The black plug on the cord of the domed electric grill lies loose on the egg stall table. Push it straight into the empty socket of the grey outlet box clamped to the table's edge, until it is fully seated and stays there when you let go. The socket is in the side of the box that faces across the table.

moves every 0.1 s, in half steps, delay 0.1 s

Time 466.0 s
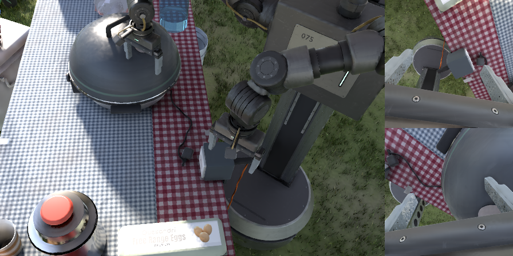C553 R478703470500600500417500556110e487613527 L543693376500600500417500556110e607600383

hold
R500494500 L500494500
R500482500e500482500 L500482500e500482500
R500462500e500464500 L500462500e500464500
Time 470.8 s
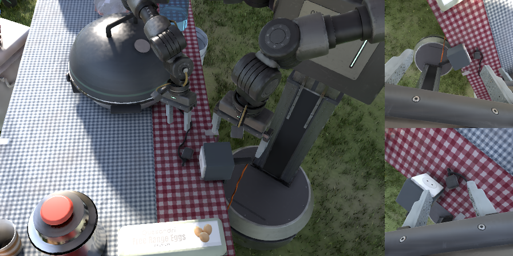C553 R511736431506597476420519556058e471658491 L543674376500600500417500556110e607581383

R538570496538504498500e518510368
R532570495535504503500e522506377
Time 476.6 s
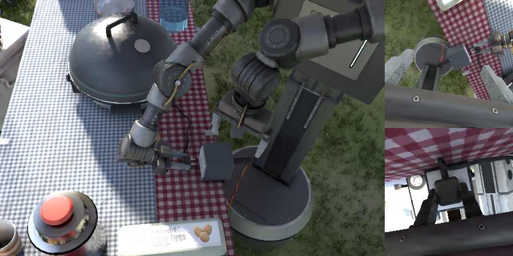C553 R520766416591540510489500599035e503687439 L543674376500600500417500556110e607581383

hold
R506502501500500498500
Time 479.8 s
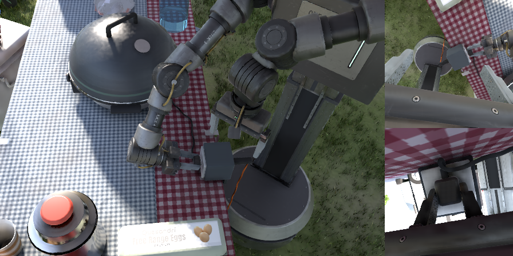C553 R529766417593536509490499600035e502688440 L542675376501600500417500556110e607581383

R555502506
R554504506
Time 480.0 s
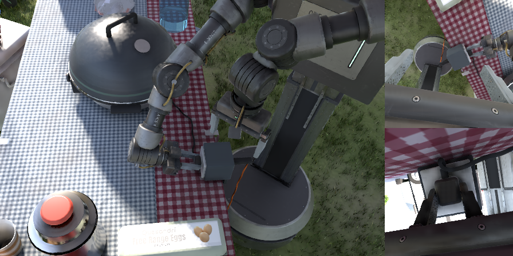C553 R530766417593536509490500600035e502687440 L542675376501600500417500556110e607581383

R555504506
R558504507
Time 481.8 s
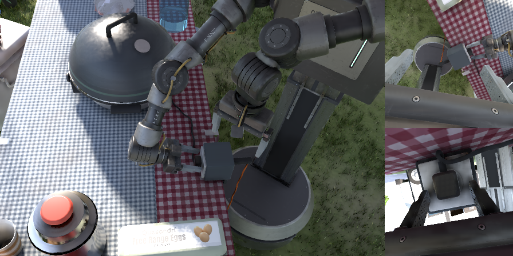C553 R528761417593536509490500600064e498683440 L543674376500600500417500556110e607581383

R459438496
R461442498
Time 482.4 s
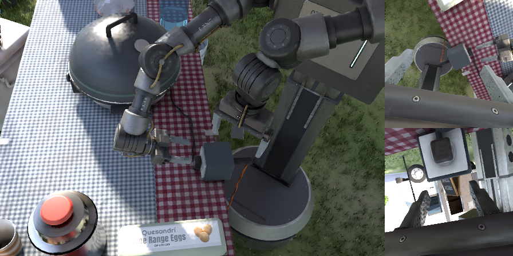C553 R519748416593536509490500599064e491672442 L543674376500600500417500556110e607581383

hold
hold
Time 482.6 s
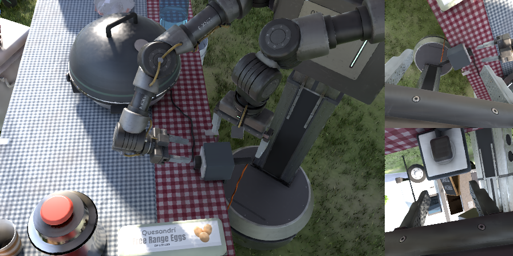C553 R519747416593536509490500599064e491672442 L543674376500600500417500556110e607581383

hold
hold
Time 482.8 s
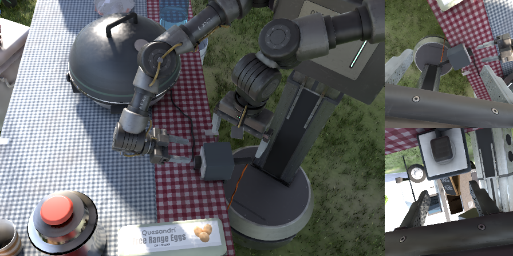C553 R519747416593536509490500599064e491672442 L543674375500600500417500556110e607581383

hold
hold
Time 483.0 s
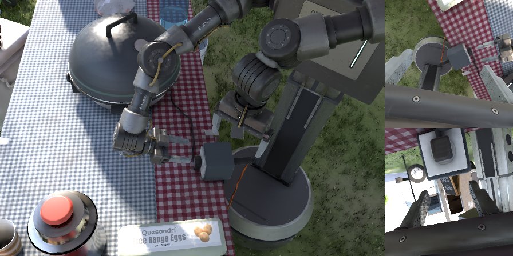C553 R519748416593536509490500599064e491672442 L543674376500600500417500556110e607581383

hold
hold
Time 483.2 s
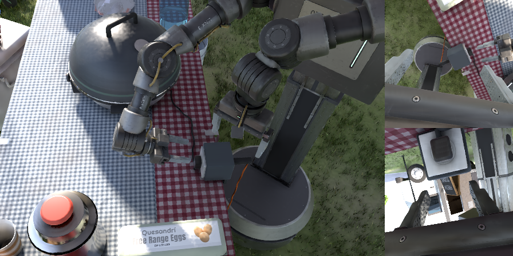C553 R519748416593536509490500599064e491672442 L543674375500600500417500556110e607581383

done
